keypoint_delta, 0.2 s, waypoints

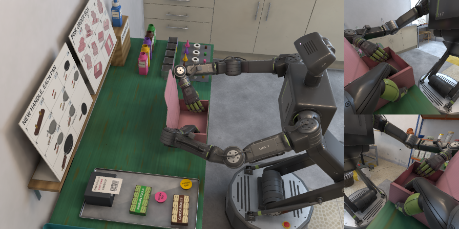R 178 1323 1330, 52 85 -10, 8 -16 -98, 8, tips 17 34 125, 21 58 125, 4 57 125, -13 54 122, -28 56 109. L 147 1326 1105, 51 86 1, -31 19 -93, 6, tips 16 -36 124, 21 -58 125, 4 -56 124, -13 -53 121, -28 -55 109. Base. Camera 2160, 1 72 69, 100 -2 0

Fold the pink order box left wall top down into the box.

R497504500502497490501500506t500512496i500495498m500498499r500499500l500499500 L496505499506496505502498495t500487496i500509498m500500500r500502500l500502500 B500500500
